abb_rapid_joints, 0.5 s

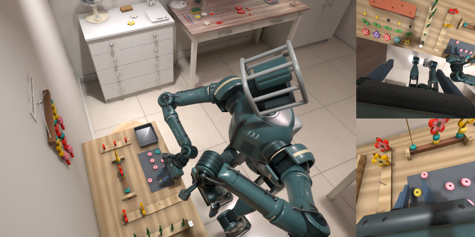R joints 70 30 -96 119 23 -87 -85, 475 -70 49, 71 -1 -71, -2 -100 -1, 31. L joints 130 43 -98 94 121 -107 54, 416 206 369, 0 0 -100, 0 -100 0, 110. Torso joints 352. Base. Camera 633 484 1165, -27 -59 -76, -91 40 0
T_ROB_R: MoveAbsJ [70.5,30.1,-95.8,118.5,22.6,-86.8,-84.8], vmax, fine, tool0;
T_ROB_R: g_MoveTo 31.3;
T_ROB_L: MoveAbsJ [129.8,43.0,-97.6,94.4,121.0,-107.3,54.3], vmax, fine, tool0;
T_ROB_L: g_MoveTo 110.0;
Set_torso [351.7];
Set_base [0.0,0.0,0.0];

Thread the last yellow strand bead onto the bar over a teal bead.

T_ROB_R: MoveAbsJ [69.6,29.8,-96.5,118.3,21.6,-86.7,-84.2], vmax, fine, tool0;
Set_base [-0.2,0.1,0.0];
